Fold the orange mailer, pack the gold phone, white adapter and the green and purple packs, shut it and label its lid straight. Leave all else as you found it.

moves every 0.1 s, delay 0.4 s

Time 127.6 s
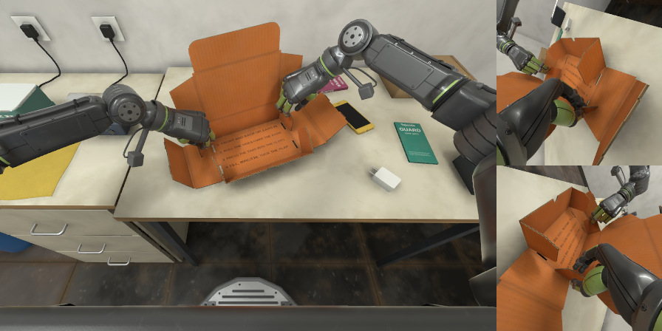C554 R530604372493594534406505465014t515532624i524561625m506562625r490540566l478539560e595559305 L467615350501592538400501500000t513461624i523450623m506448624r490457556l478458551e386562287 E500555

Rt499495502i500503501m500501501r500500499l501500500
R500500499r500500501l500500501
Rt500498502i501500501m500499501 Lt511466482i496518490
Rt500504500i501496500m500496500
Rt500505500i500494500m500495500r500500501
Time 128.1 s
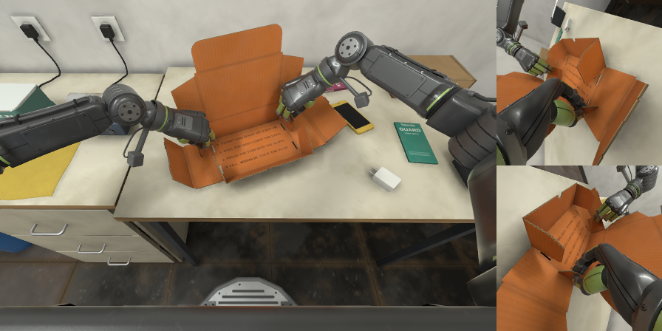C554 R530609372493594534406505465004t515538622i523556624m506558624r490541564l479540557e595561305 L467615350501592538400501500000t513461624i523450623m506448624r490457556l478458551e386562287 E500555

Rt500505500i500494500m500495500
Rt500502500i500495500m500498500
Rt501507497i499497498m500497497r500500499
Rt502518493i498493496m499492495r500500497l501500498
Rt504527487i497490494m499488492
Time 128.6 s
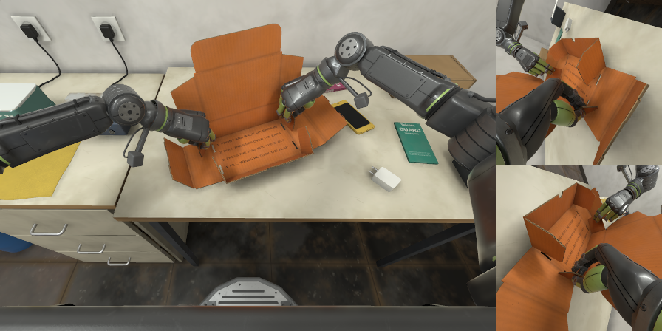C554 R530609372493594534406505465003t515537624i524555626m506556626r490540566l478539559e595562305 L467615350501592538400501500000t513461624i522450624m506448624r490457556l478458551e386562287 E500555

Rr500500497l501500497
Rt504524489i497489495m500487494r500500497
Rr500500497l501500498
Rm499487494r500500497l500500498
Rr500500497l500500498
